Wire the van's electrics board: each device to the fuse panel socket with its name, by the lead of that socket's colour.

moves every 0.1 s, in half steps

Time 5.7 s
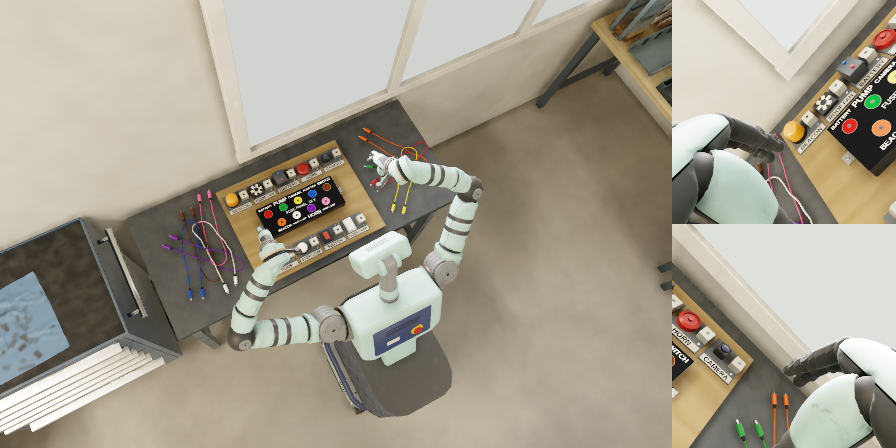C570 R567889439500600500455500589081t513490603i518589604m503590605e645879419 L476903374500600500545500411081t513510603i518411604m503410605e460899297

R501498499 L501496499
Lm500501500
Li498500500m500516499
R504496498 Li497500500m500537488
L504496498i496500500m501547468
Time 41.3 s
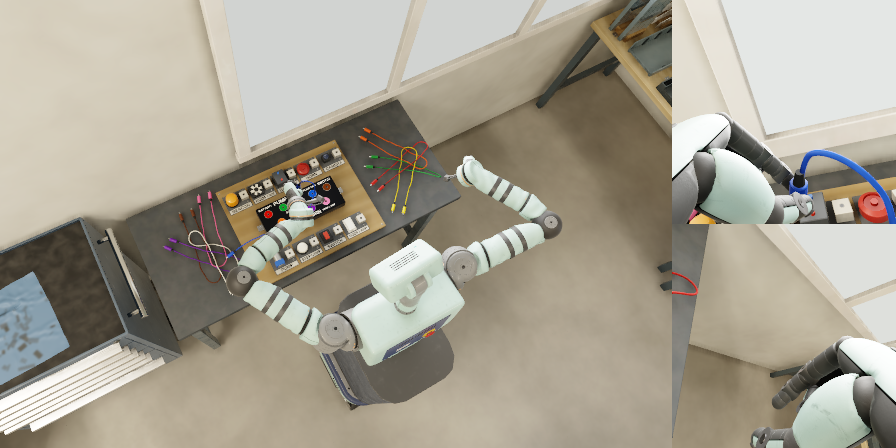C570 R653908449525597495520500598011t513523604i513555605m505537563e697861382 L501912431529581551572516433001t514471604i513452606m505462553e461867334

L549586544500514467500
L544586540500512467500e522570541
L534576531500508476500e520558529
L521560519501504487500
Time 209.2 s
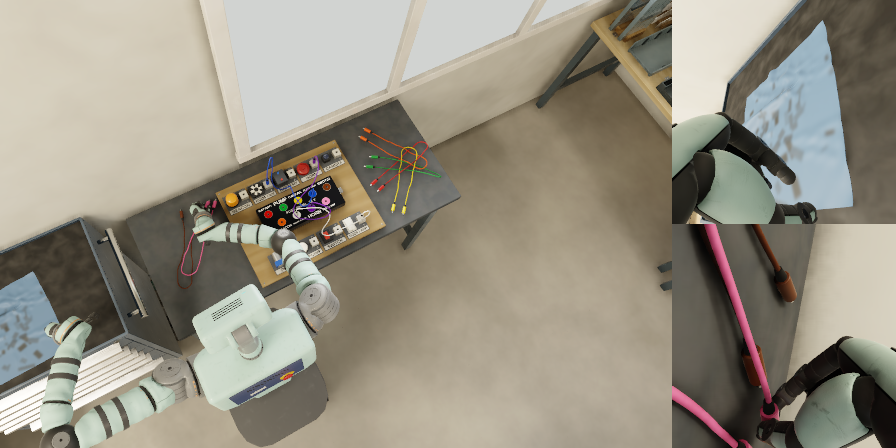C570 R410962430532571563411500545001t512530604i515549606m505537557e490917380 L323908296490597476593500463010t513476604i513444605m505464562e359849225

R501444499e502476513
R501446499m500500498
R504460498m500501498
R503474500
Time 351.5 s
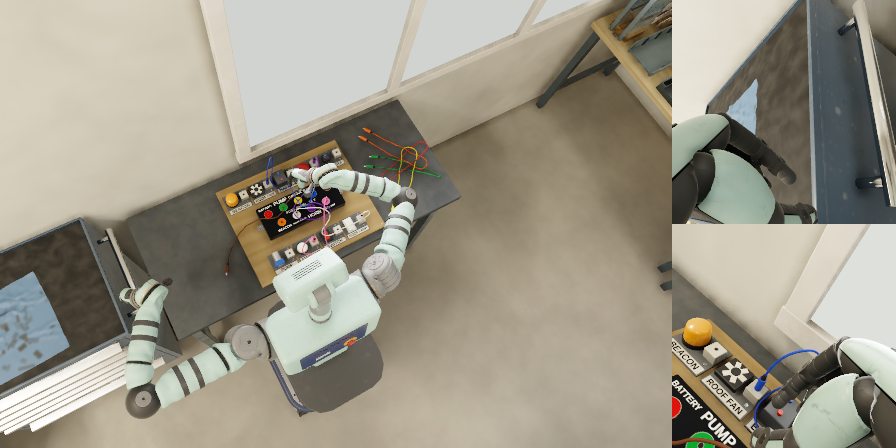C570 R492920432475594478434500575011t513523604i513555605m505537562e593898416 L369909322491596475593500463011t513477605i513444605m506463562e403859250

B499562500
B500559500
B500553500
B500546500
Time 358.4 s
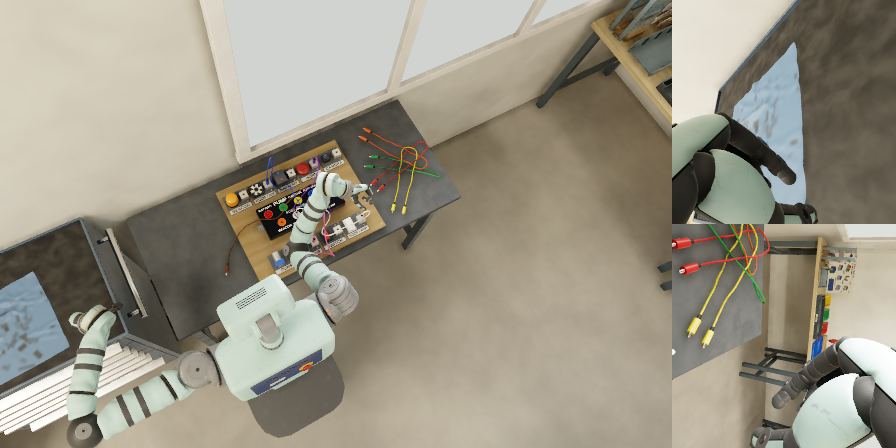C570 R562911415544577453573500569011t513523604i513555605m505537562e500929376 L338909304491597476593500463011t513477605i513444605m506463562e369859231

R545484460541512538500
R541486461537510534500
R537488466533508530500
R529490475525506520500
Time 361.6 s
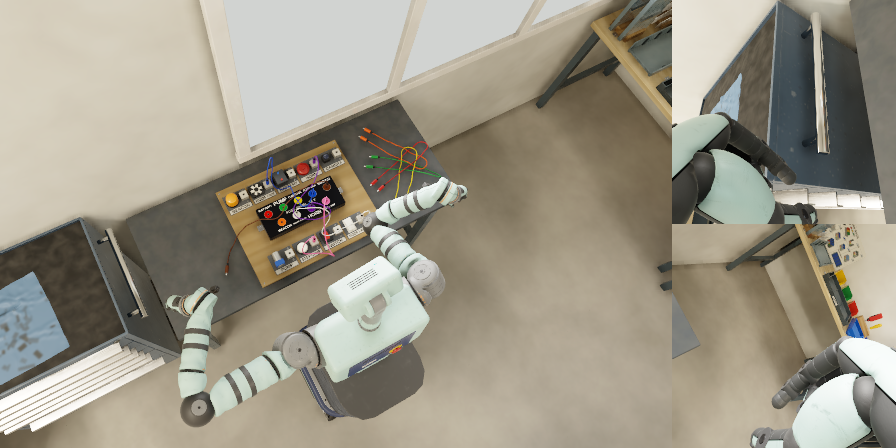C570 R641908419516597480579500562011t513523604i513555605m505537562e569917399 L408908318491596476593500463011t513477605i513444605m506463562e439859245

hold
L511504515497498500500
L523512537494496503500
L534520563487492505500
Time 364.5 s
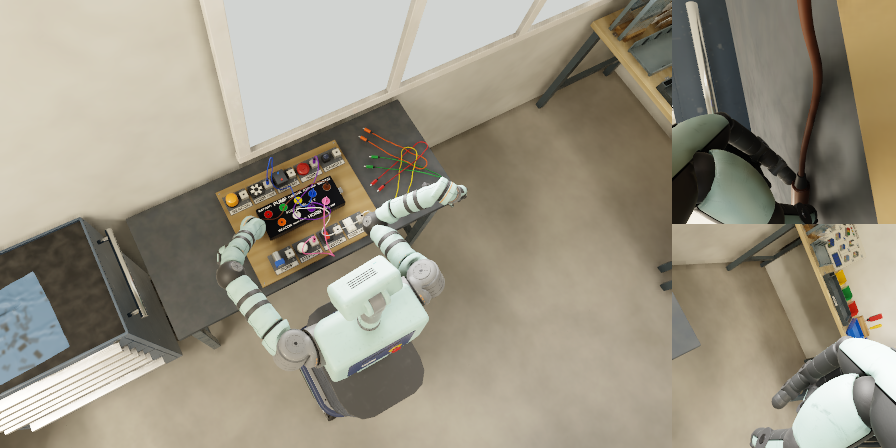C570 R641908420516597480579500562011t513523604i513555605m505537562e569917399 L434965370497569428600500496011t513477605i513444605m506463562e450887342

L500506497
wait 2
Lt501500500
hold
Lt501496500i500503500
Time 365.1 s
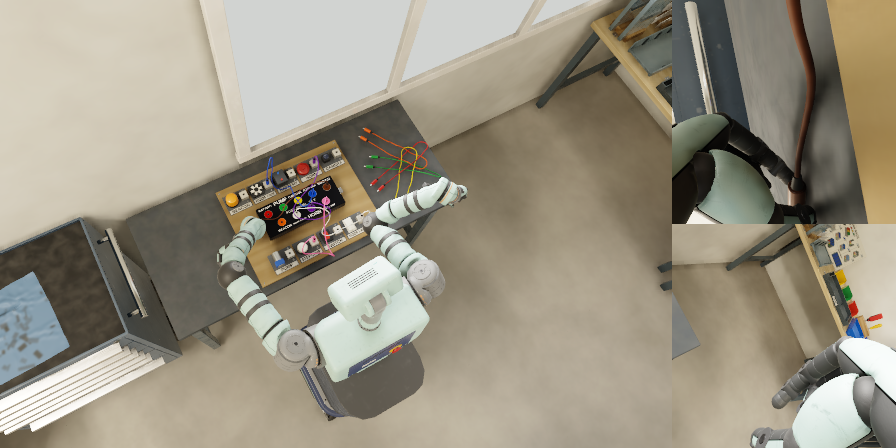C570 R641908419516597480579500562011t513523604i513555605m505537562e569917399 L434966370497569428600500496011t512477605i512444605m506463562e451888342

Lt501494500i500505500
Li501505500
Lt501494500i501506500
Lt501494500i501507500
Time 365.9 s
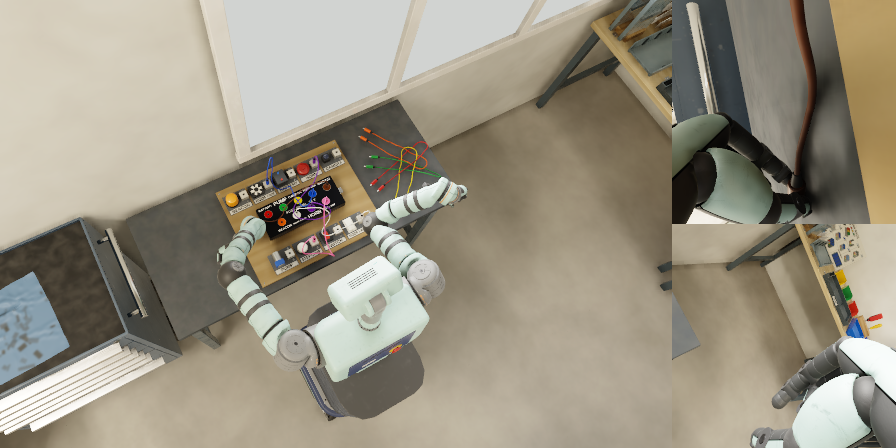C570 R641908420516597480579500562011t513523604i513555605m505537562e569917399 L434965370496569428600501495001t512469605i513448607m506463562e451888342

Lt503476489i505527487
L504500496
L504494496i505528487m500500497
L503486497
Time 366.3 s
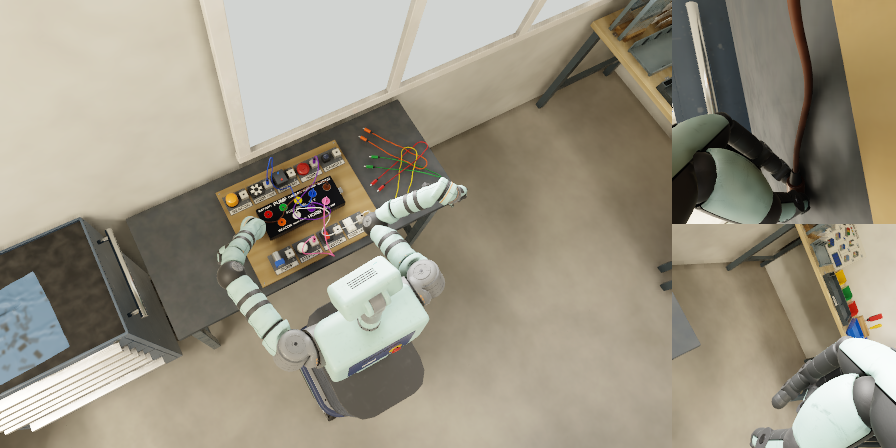C570 R641908420516597480579500562011t513523604i513555605m505537562e569917399 L434965370497569428600500495000t512467604i513449606m506463558e450887342

L500472497t503481492i504525490m500500497
L500460497t502487496i503518494
L503448497t501489497i502515495m500500498
L503444497m500500498
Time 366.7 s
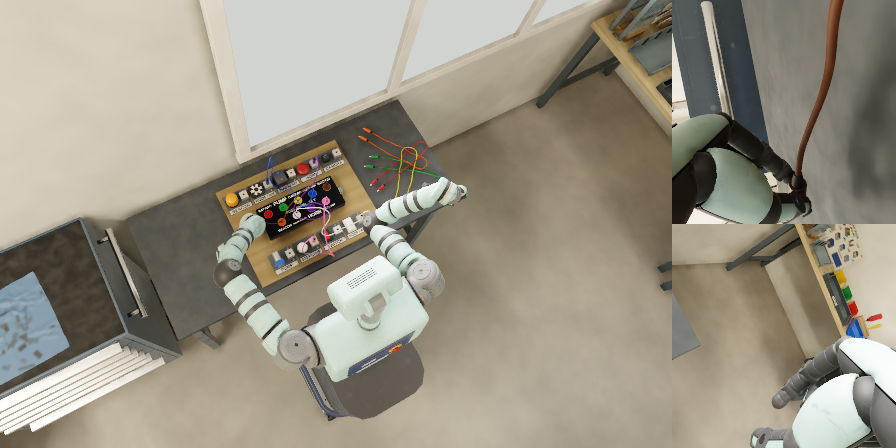C570 R641908419516597480579500562011t513523604i513555605m505537562e569916399 L435956370497569428600500495001t512469605i514449607m506463555e449880342

L500452497t502486495i501515494m500500498
L500466497t502486495i502514495m500500498
L500480500i502513496m500499498
hold
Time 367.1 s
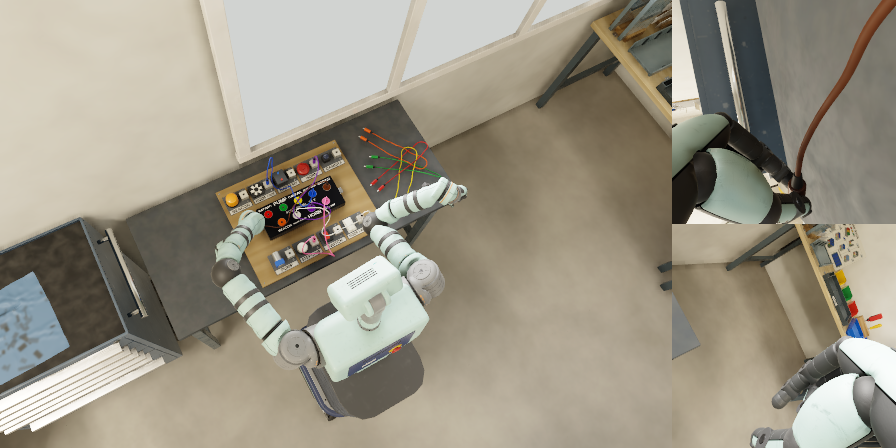C570 R641908420516597480579500562011t513523604i513555605m505537562e569917399 L435950370497569428600500496001t512469605i513449606m506462553e448875341

hold
hold
L501476496506506500500
L506450497514512499500e477460471
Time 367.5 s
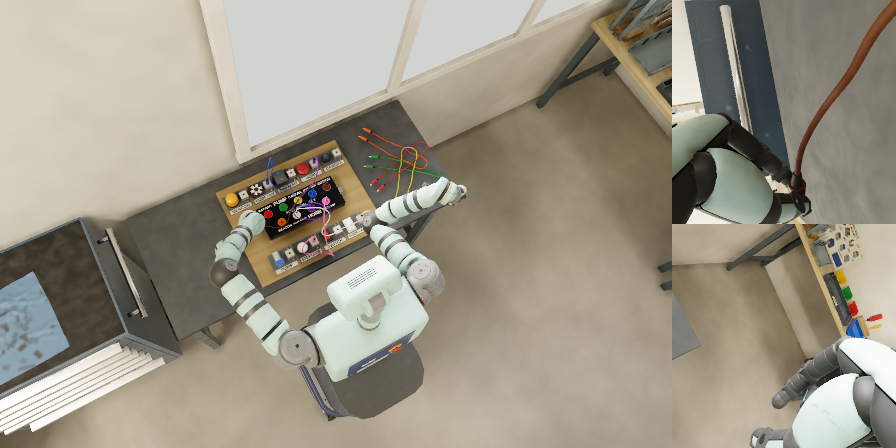C570 R641908420516597480579500562011t513523604i513555605m505537562e569917399 L435947370495571430600500492001t512469605i513449607m506462553e447872340

L523424502524520497500i503516494e471442458
L544412508534528496500t503484494i503518493
L573426518538534491500t503482493i504520492
L595450527540536488500t503479491i504521491
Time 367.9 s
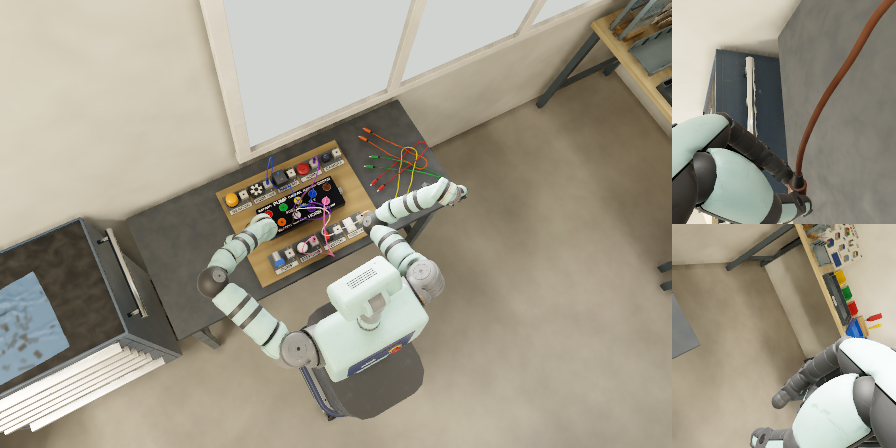C570 R641908419516597480579500562011t513523604i513555605m505537562e569917399 L446932374485587454595500470001t513469605i515450607m506462553e442859330

L603472532539536484500t503477490i503523490
L606488534539534481500t504475489i502526488e497510500
L609494534539534478500e497522506
L608498533536536476500t505476489e499526510
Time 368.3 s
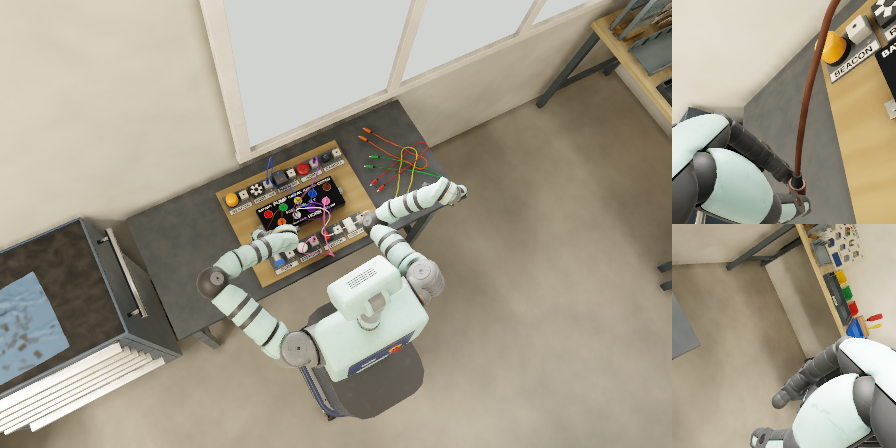C570 R641908420516597480579500562011t513523604i513555605m505537562e569917399 L470929382490598485584500445000t512469605i514450606m506462553e442858329

L608498533534536474500e498532511
L608500533533536470500e496548513
L605500536531536469500
L605502536530536467500
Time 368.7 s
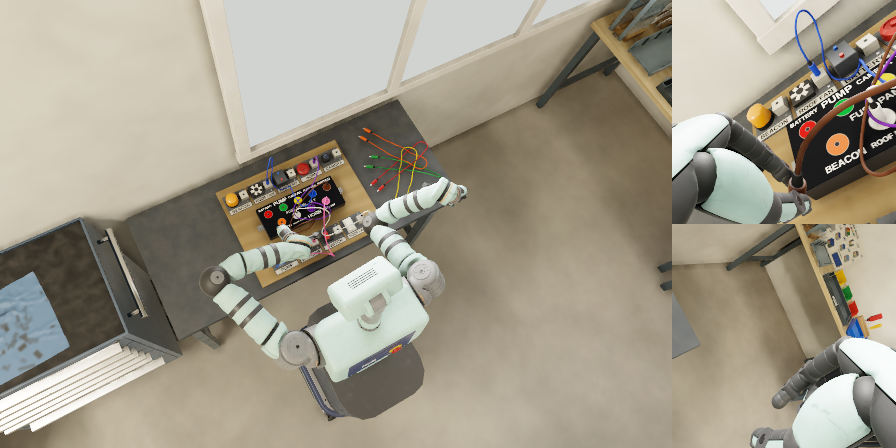C570 R641908419516597480579500562011t513523604i513555605m505537562e569917399 L494930391510599508565500424000t513469605i514450606m506462552e442866333

L605500536528538463500
L604500537525538461500
L604502537522536461500
L605506539521536459500
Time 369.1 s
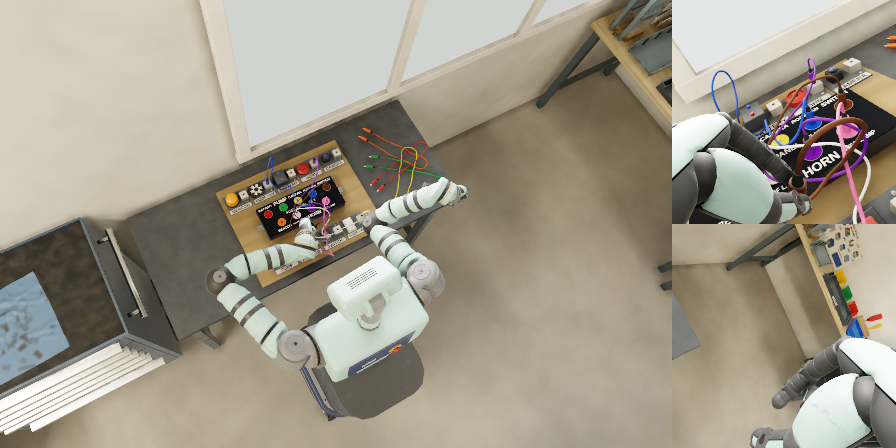C570 R641908419516597480579500562011t513523604i513555605m505537562e569917399 L518930400541589517542499409000t513469605i514450606m506462552e443880336

L602514539516536458500e522578515
L594522537514534461500e528576514
L569534528511524470500e524572509
L542544516506514478500
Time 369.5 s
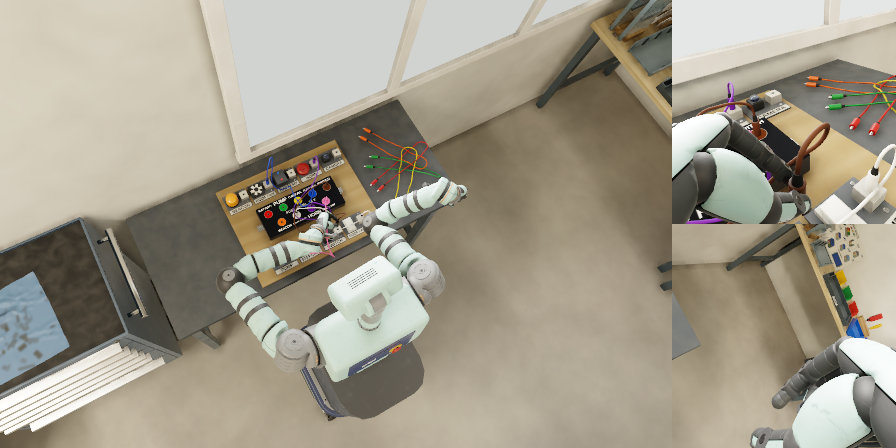C570 R641909420516597480579500562011t513523604i513555605m505537562e569917399 L536935407565575513521499402000t513469605i514450606m506462553e449895339

L520538508502508489500
L506524500
L501512496t504482493i503519492
L500502497501500499500t503488496i501513495
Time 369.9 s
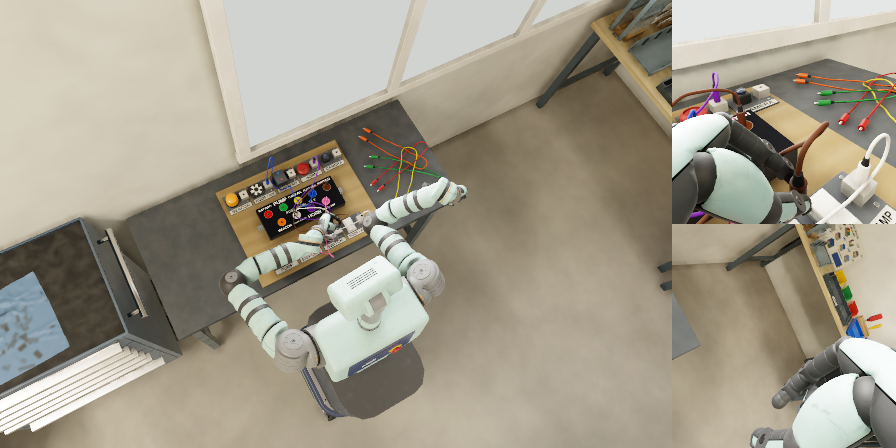C570 R641908420516597480579500562011t513523604i513555605m505537562e569917399 L538940407568573512518499402000t513469605i516450607m506462553e450902339

Li499514495
hold
hold
hold
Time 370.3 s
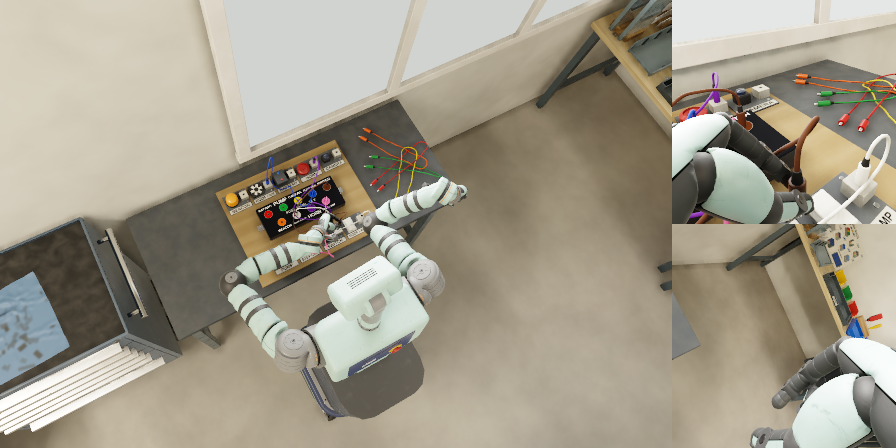C570 R641908420516597480579500562011t513523604i513555605m505537562e569917399 L538940407568572512518499402001t515469605i513449606m506462552e450902339

hold
L500510497501500501500
L499524499504500501500
L499532499504500501500
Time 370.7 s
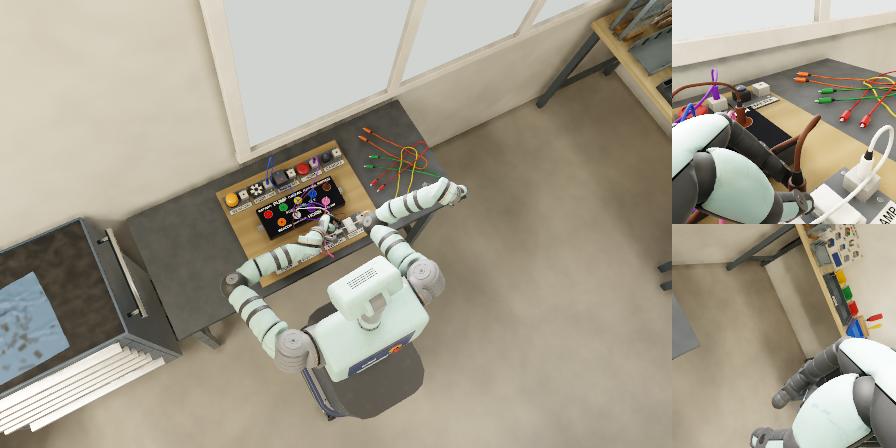C570 R641908420516597480579500562011t513523604i513555605m505537562e569917399 L538944407568573513518501402001t515469605i513449606m506462552e451905338

L499534499504500501500
L499528499504500501500
L500518497
L500510497
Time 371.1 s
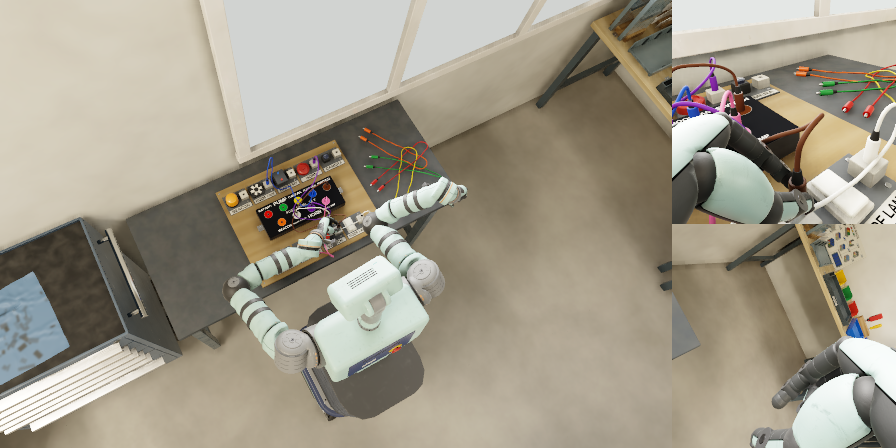C570 R641908420516597480579500562011t513523604i513555605m505537562e569917399 L538950408567573514518503402001t515469605i513449606m506462552e452911336

L500508497t500487495
L500508497
L498506496
L500504494t500485495i503517494
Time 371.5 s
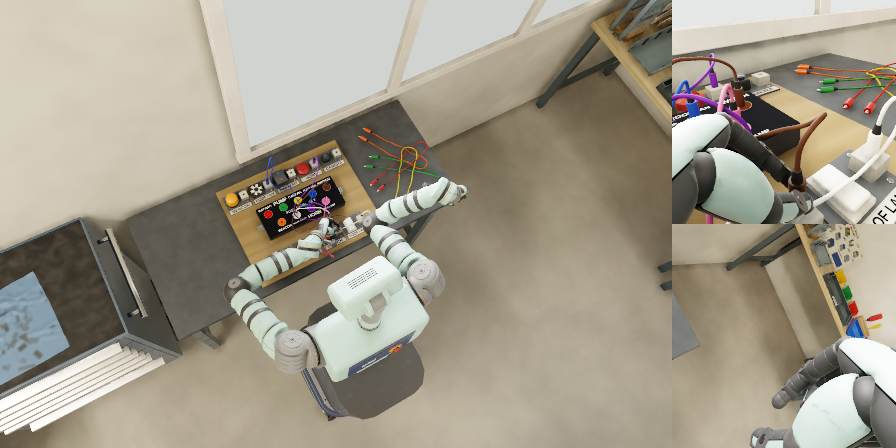C570 R641908420516597480579500562011t513523604i513555605m505537562e569917399 L537952407567573515518503402001t514469605i513449606m506462552e452912335

Lt500483494i503519493
Lt500481492i504521491
Lt501479491i505524490
Lt501476489i505526488
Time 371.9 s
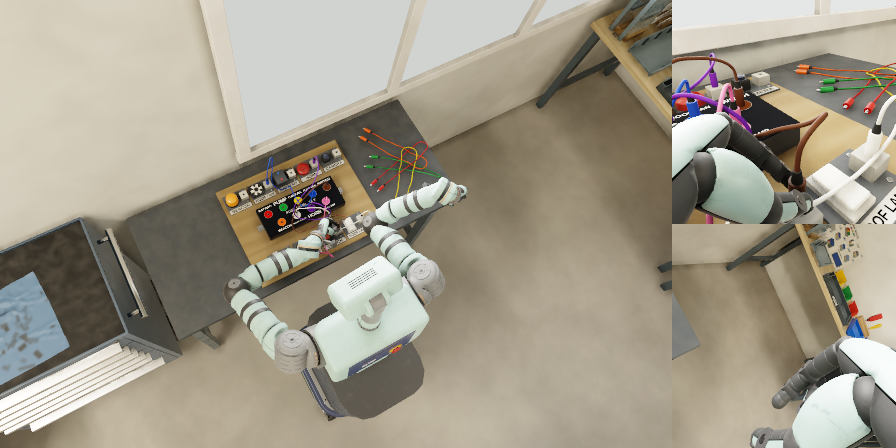C570 R641908420516597480579500562011t513523604i513555605m505537562e569917399 L538952407567573515518503402000t514469605i513450606m506462552e452912335

L500502497
L500506497i505526488
L501508496
L500510494
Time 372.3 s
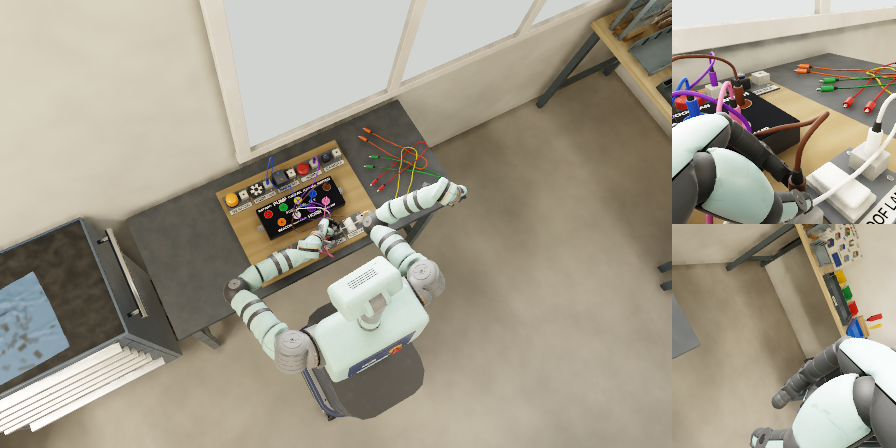C570 R641908419516597480579500562011t513523604i513555605m505537562e569917399 L537952407567572515518503402000t514468605i513449606m506462552e452913335

L498512496
L500514497
L501514496
L501516496
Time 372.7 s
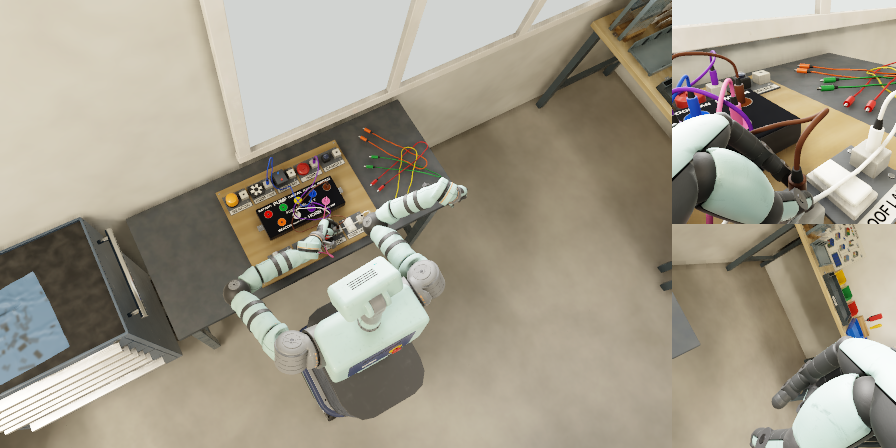C570 R641908419516597480579500562011t513523604i513555605m505537562e569917399 L537953407568572515518503402000t515468604i514449606m506462552e452914334

L501516496
L501516496
hold
hold
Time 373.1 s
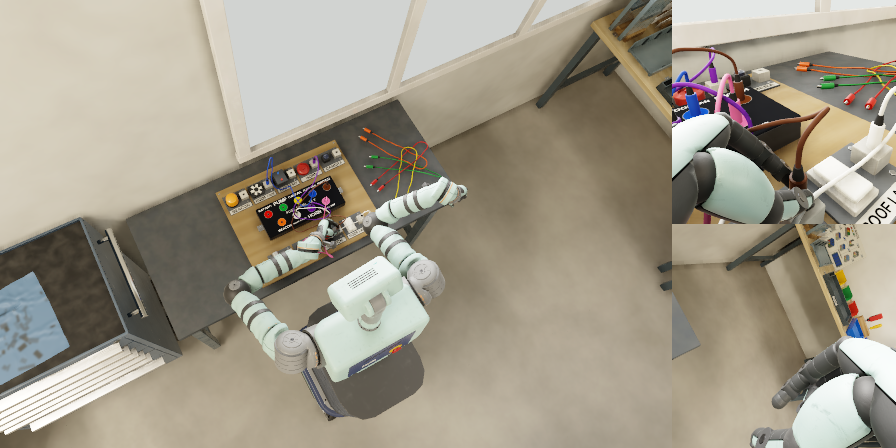C570 R641908420516597480579500562011t513523604i513555605m505537562e569917399 L537954407567572515518503402000t516468604i514449606m506462552e452914334

hold
L500510494
L500512494
L501514496
hold
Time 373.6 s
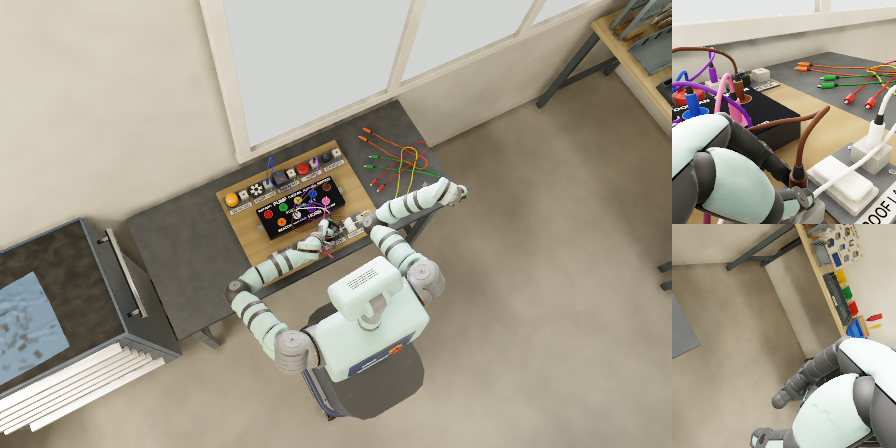C570 R641908419516597480579500562011t513523604i513555605m505537562e569917399 L537954407568572515518504402000t517467604i514449606m506462552e452915334

hold
hold
L501506496e502494504
L501502496
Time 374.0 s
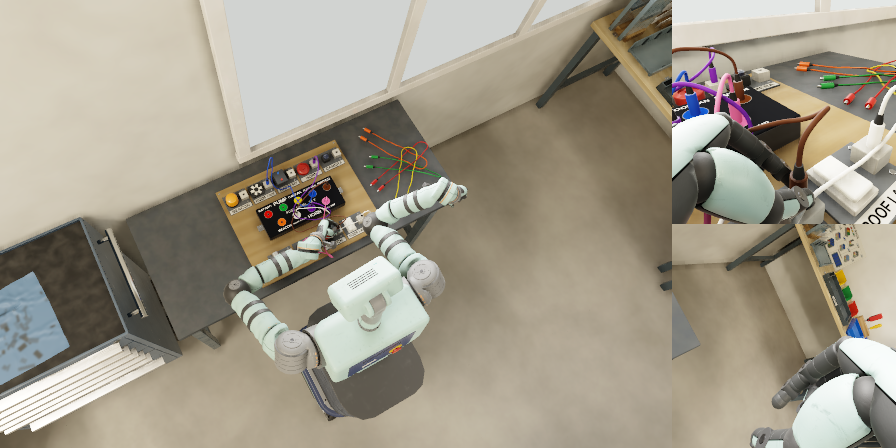C570 R641908420516597480579500562011t513523604i513555605m505537562e569917399 L537954407567572515518503402000t517467604i513449606m506462552e452914334

L503498497
L503496497
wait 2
Lt500478490
Lt499485494i503520492m500501502
Lt498498498i501507497m500500504
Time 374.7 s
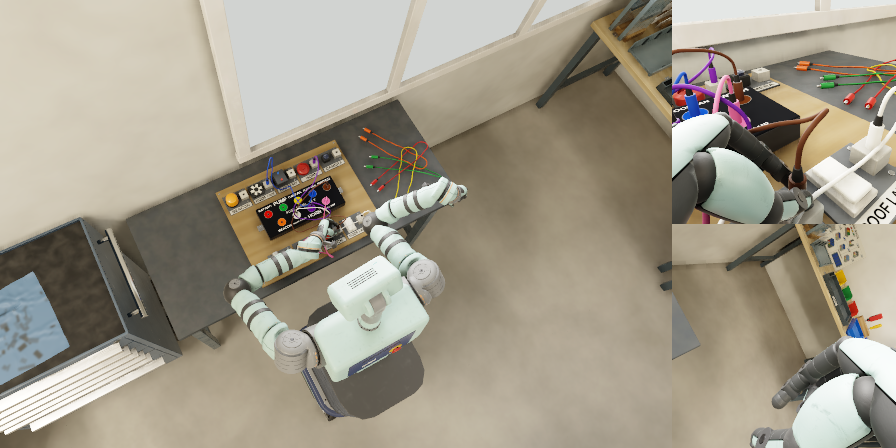C570 R641908420516597480579500562011t513523604i513555605m505537562e569916399 L537954407567573515518503402000t516468604i513449606m506462553e453913335

Lt497508500i500497499m499501508
Lt497509500i500496499m499501505
Lt497510500i500496499m500500503
Lt499505500m500500502
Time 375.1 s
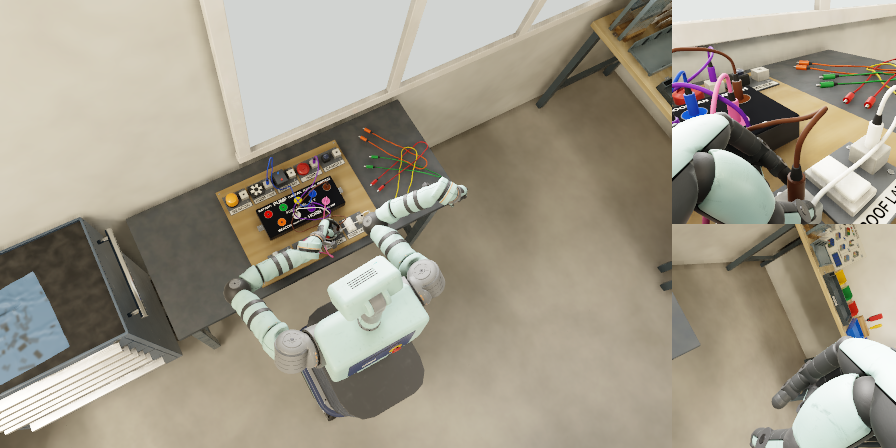C570 R641908420516597480579500562011t513523604i513555605m505537562e569916399 L538954407567573514518503402010t513476604i513445605m505463559e453913335

Lt500501500i500499500
L499494499m500500502
L490482496i500501500
L481466494m500500501
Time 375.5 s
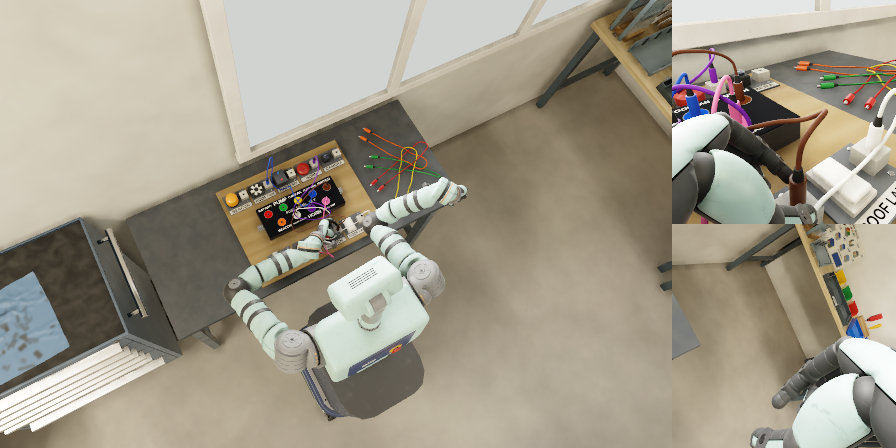C570 R641908420516597480579500562011t513523604i513555605m505537562e569916399 L537953407567573514518503402011t513477604i513444605m505463561e452912335

L477440493500500503500
L477420493499502507500e474424511
L484422497495504520500e486400528
L490436502493504531500e505396537
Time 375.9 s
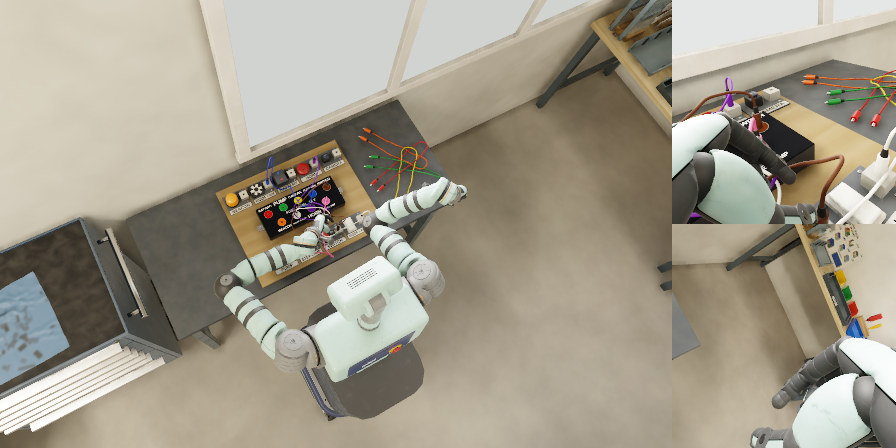C570 R641908419516597480579500562011t513523604i513555605m505537562e569917399 L532938406562578513517503402011t513477604i513444605m505463562e447897337

L490456505494502530500
L490474505497502521500
L493488502498502511500
hold
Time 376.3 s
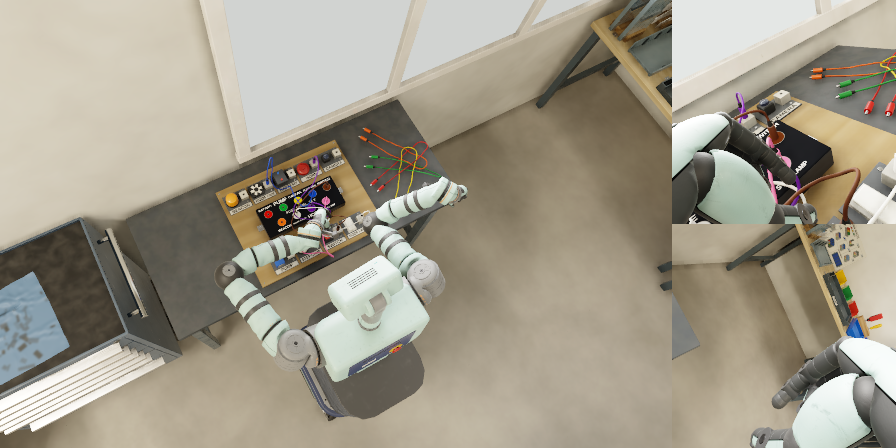C570 R641909420516597480579500562011t513523604i513555605m505537562e569917399 L530933407548587510515503401011t513477604i513444605m505463562e449884341

hold
hold
hold
B501495500
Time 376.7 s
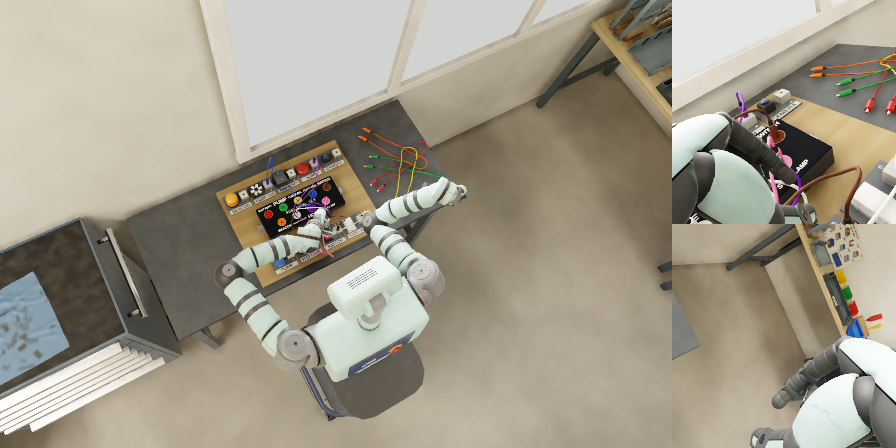C570 R641908420516597480579500562011t513523604i513555605m505537562e569917399 L529933407548587509515502401011t513477604i513444605m505463562e449884341

B503487500
B505478500
B506469500
B508461500
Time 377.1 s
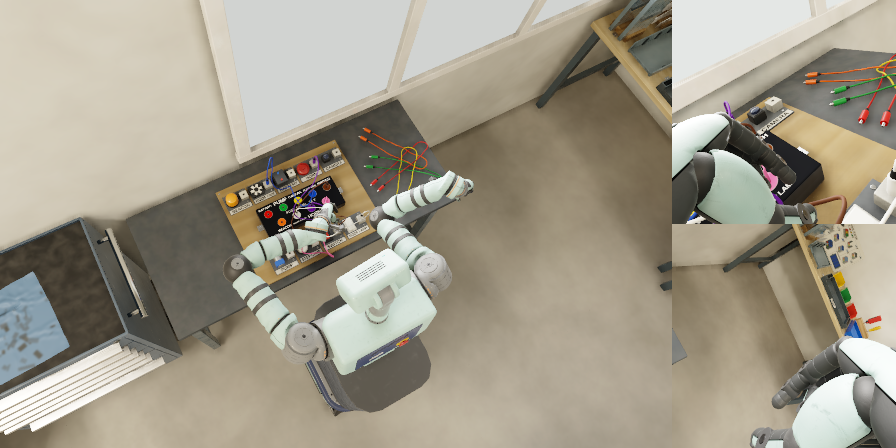C570 R649908427516597480579500562011t513523604i513555605m505537562e576917405 L538933414548587509515502401011t513477604i513444605m505463562e456884348

B510453499
B511447499
B512442500
B513438500
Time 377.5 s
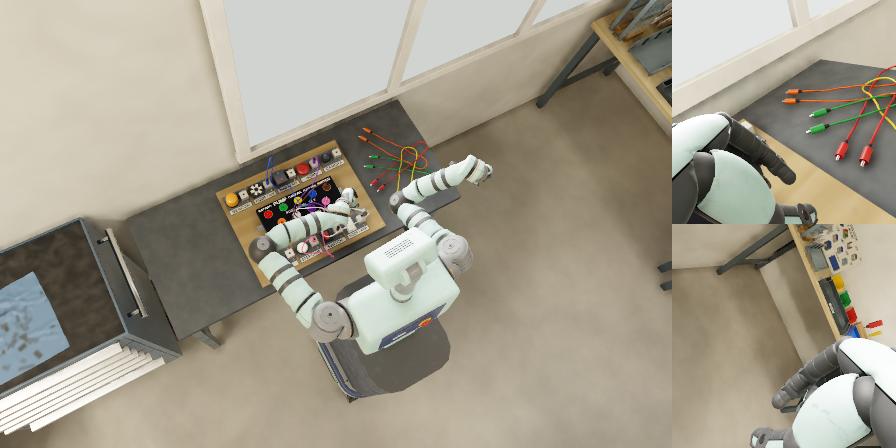C570 R669908443516597480579500562011t513523604i513555605m505537562e594917420 L557933431548587509515502401011t513477604i513444605m505463562e474884363

B513436499
B514434499
B514434500
B513435500
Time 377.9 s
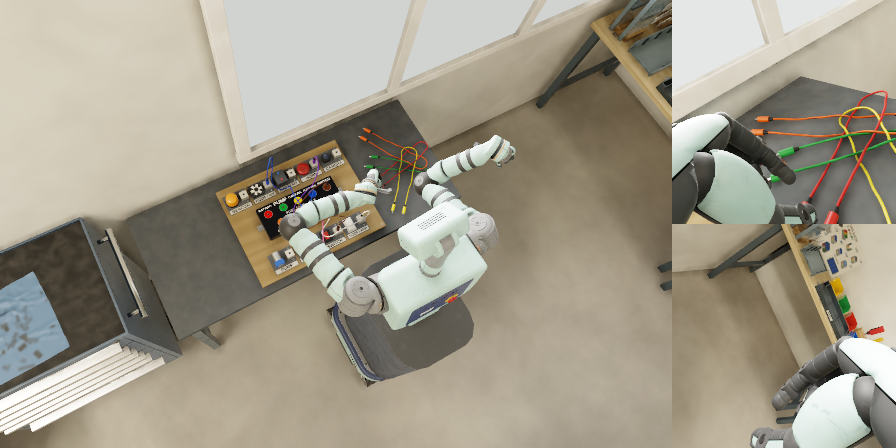C570 R692909462516597480579500562011t513523604i513555605m505537562e617917439 L580933450548587509515502401011t513477604i513444605m505463562e497884382

B513438499
L498496496 B512442499
B511446500
B510452500
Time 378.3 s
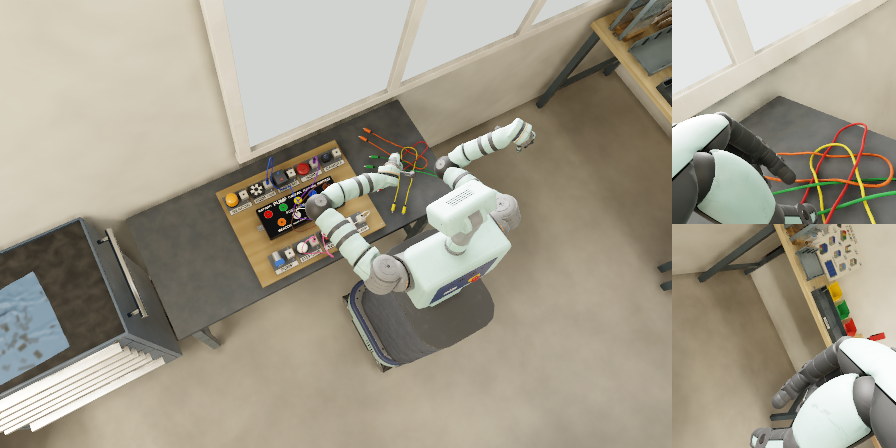C570 R712909479516597480579500561011t513523604i513555605m505537562e638917456 L600933467548587509515502401011t513477604i513444605m505463562e517884400

B509459500
B507467500
B505475500
B503484500
